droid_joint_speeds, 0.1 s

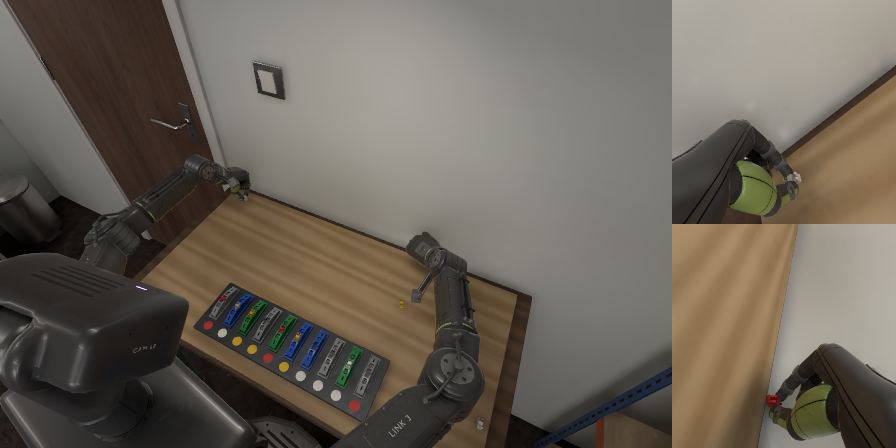R joints 77 19 -92 45 112 -29 -81, 727 -107 44, 57 -8 -81, 20 98 4, 0, tips 15 37 124, 16 57 126, 7 43 71, -10 40 63, -21 39 57. L joints 49 55 -38 63 61 -53 2, 604 506 44, 5 0 -100, -99 -10 -5, 0, tips 15 -37 124, 16 -57 125, 6 -44 71, -10 -40 63, -21 -39 57. Torso joints 384. Base. Camera 78 -280 883, 53 40 -74, 59 -80 -1

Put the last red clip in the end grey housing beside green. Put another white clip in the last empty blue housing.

[0.43, 0.41, -0.42, 0.78, 0.11, 0.14, 0.42, 1.00, 0.000, 0.000, 0.000, 0.000, 0.000, 0.000, 0.000, 0.000, 0.000, 0.000, -0.001, -0.015, 0.000, 0.000, 0.000, 0.01, 0.25, 0.08, 0.56, 0.26, -0.30, -0.06, 1.00, 0.000, 0.000, 0.000, 0.000, 0.000, 0.000, 0.000, 0.000, 0.000, 0.001, 0.001, -0.015, -0.004, -0.005, -0.012, -0.007, 0.000, 0.000, 0.00]
